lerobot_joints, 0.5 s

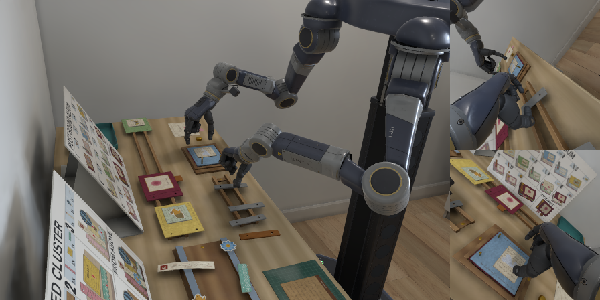R joints 81 35 -81 108 40 -72 3, 464 -254 73, -1 8 -100, 98 20 1, 45, tips 15 5 124, 15 88 125, 6 44 74, -10 40 66, -21 39 59. L joints 40 48 -93 94 70 -49 -58, 430 -25 37, 30 -14 -94, 17 98 -10, 20, tips 17 -22 106, 17 -71 108, 6 -44 74, -10 -40 66, -21 -39 60. Torso joints 590. Base. Camera 815 923 639, -32 -84 -44, -94 33 4
{"right_j1.pos": 80.6, "right_j2.pos": 35.2, "right_j3.pos": -81.3, "right_j4.pos": 108.0, "right_j5.pos": 39.8, "right_j6.pos": -72.1, "right_j7.pos": 3.1, "right_grip.pos": 47, "right_thumb_x.pos": 14.9, "right_thumb_y.pos": 5.4, "right_thumb_z.pos": 124.5, "right_index_x.pos": 15.2, "right_index_y.pos": 88.0, "right_index_z.pos": 125.2, "right_middle_x.pos": 6.1, "right_middle_y.pos": 43.7, "right_middle_z.pos": 74.0, "right_ring_x.pos": -10.1, "right_ring_y.pos": 40.0, "right_ring_z.pos": 65.7, "right_little_x.pos": -21.5, "right_little_y.pos": 38.8, "right_little_z.pos": 59.2, "left_j1.pos": 40.0, "left_j2.pos": 48.3, "left_j3.pos": -93.2, "left_j4.pos": 94.2, "left_j5.pos": 70.4, "left_j6.pos": -49.0, "left_j7.pos": -58.4, "left_grip.pos": 21, "left_thumb_x.pos": 17.0, "left_thumb_y.pos": -22.2, "left_thumb_z.pos": 106.1, "left_index_x.pos": 17.3, "left_index_y.pos": -71.1, "left_index_z.pos": 107.9, "left_middle_x.pos": 6.4, "left_middle_y.pos": -43.5, "left_middle_z.pos": 74.0, "left_ring_x.pos": -9.9, "left_ring_y.pos": -40.4, "left_ring_z.pos": 66.1, "left_little_x.pos": -21.0, "left_little_y.pos": -39.5, "left_little_z.pos": 59.7, "t1.pos": 589.9, "forward.pos": 0.0, "left.pos": 0.0, "turn_left.pos": 0.0}

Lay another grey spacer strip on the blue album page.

{"right_j1.pos": 70.7, "right_j2.pos": 49.5, "right_j3.pos": -73.6, "right_j4.pos": 94.3, "right_j5.pos": 63.9, "right_j6.pos": -70.2, "right_j7.pos": -21.0, "right_grip.pos": 48, "right_thumb_x.pos": 15.0, "right_thumb_y.pos": 4.7, "right_thumb_z.pos": 124.4, "right_index_x.pos": 15.2, "right_index_y.pos": 88.1, "right_index_z.pos": 125.2, "right_middle_x.pos": 6.1, "right_middle_y.pos": 43.8, "right_middle_z.pos": 73.5, "right_ring_x.pos": -10.2, "right_ring_y.pos": 39.9, "right_ring_z.pos": 65.8, "right_little_x.pos": -21.2, "right_little_y.pos": 38.8, "right_little_z.pos": 59.2, "left_j1.pos": 29.9, "left_j2.pos": 52.4, "left_j3.pos": -89.3, "left_j4.pos": 84.6, "left_j5.pos": 76.0, "left_j6.pos": -56.0, "left_j7.pos": -54.2, "left_grip.pos": 21, "left_thumb_x.pos": 16.9, "left_thumb_y.pos": -22.9, "left_thumb_z.pos": 106.1, "left_index_x.pos": 17.3, "left_index_y.pos": -71.2, "left_index_z.pos": 107.8, "left_middle_x.pos": 6.4, "left_middle_y.pos": -43.5, "left_middle_z.pos": 74.1, "left_ring_x.pos": -9.9, "left_ring_y.pos": -40.6, "left_ring_z.pos": 65.5, "left_little_x.pos": -20.8, "left_little_y.pos": -39.5, "left_little_z.pos": 59.8, "t1.pos": 588.9, "forward.pos": -0.1, "left.pos": -0.1, "turn_left.pos": 0.0}
